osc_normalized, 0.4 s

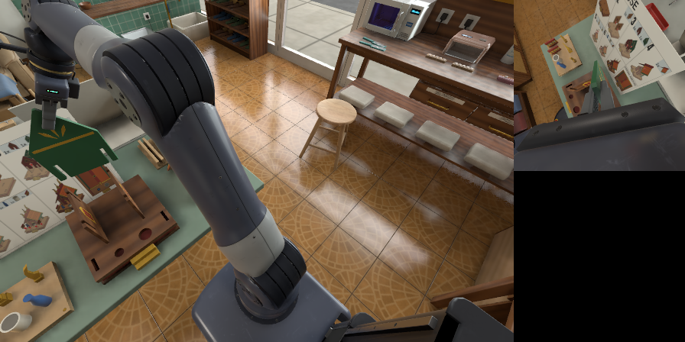R 606 156 350, 13 56 -82, 98 -22 0, 8. Base. Camera -6 101 684, 43 -43 -79, -70 -71 0

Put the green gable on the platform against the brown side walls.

[-0.060, 0.121, -0.076, 0.011, 0.002, 0.280, 1.00, 0.000, 0.000, 0.000]
